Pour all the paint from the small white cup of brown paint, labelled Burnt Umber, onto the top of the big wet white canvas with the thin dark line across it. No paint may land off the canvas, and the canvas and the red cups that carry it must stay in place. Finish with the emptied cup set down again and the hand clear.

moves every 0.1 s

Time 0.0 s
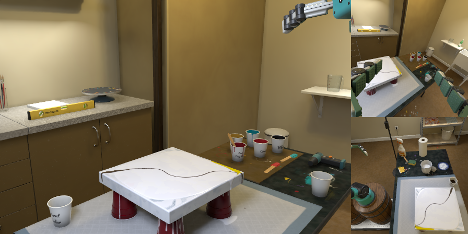C515 R565502401493529595600499508116

R500499499
R495501501
R488505504
R480510507498498499500
R472514510495494498500
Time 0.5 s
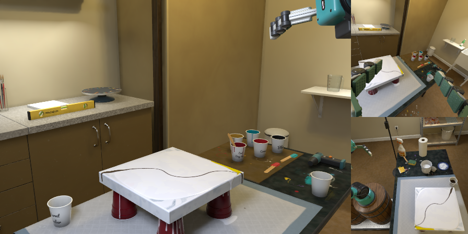C515 R558505405491532595600498510116

R467517513493492497500
R463518514491490496500
R462519514490489496500
R459522514489488496500
R455525515488487495500
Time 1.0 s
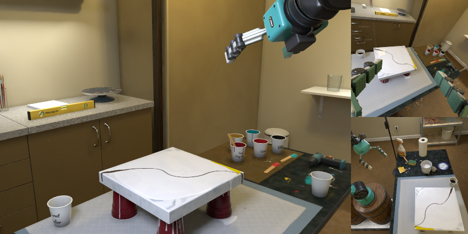C515 R537517413479549584596494528116

R453526516488486495500
R453526516488486496500
R453526516487487496500
R453526515487487495500
R454527515488486495500
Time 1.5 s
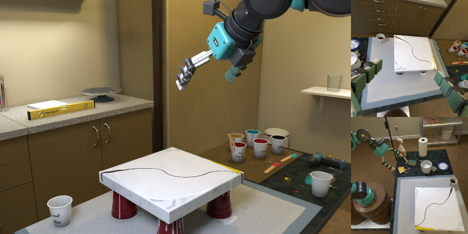C515 R512531423467569564586494551116

R455528515488487495500
R455528515487487495500
R455529515488487495500
R456529515491491497500
R457529515495495498500
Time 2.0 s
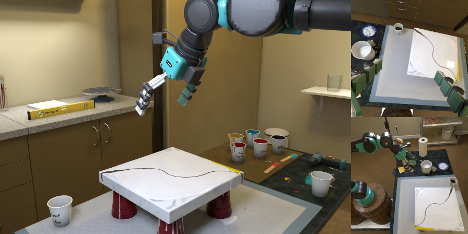C515 R488548433462582542574499568116

R457529515
R458529515499499500500
R459530515
R459531516
R460531516
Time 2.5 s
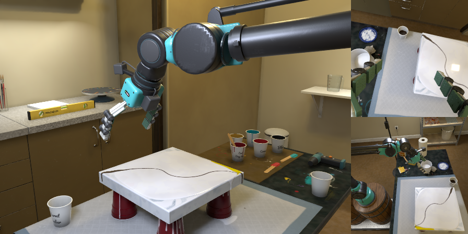C515 R464566442462583541573500569116

R461532516
R462533516
R462533517
R463534517
R464535516
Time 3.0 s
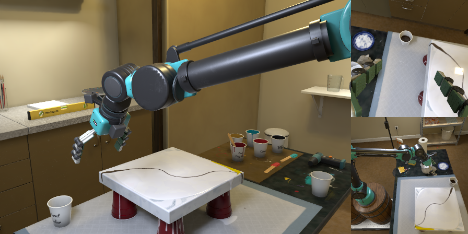C515 R443585453462583541573500569116

R465536517
R466537518
R468538518
R469538518
R471539519
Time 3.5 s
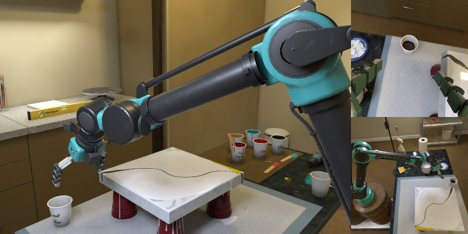C515 R425607463462583541573500569116

R473540519
R476538518
R480533516
R486525512
R491517508
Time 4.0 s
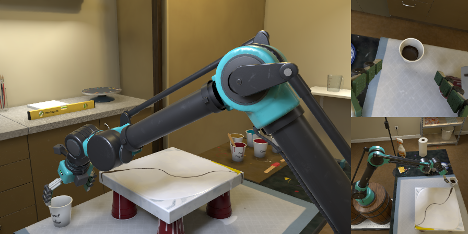C515 R414626472462583540573500569116

R496507504
hold
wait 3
R502497499
hold
R501497499
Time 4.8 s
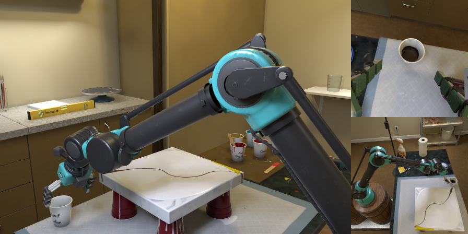C515 R413627473462583540573500569116

hold
hold
R498503503
R494508507
R489515512
